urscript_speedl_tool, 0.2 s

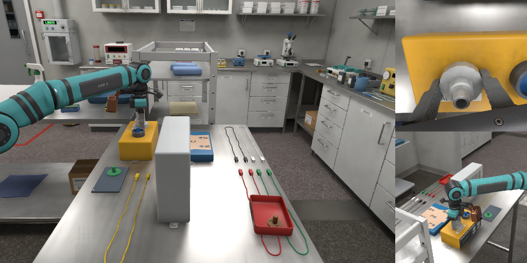R -241 418 1103, 0 100 0, 24 0 -97, 57. Base. Camera 1398, 1 38 93, 100 -2 0

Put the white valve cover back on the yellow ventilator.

speedl(in_tool([-0.004, 0.010, -0.115, -0.01, 0.03, -0.04]), a=5)
rq_move(144)
set_base([0.000, 0.000, 0.00])
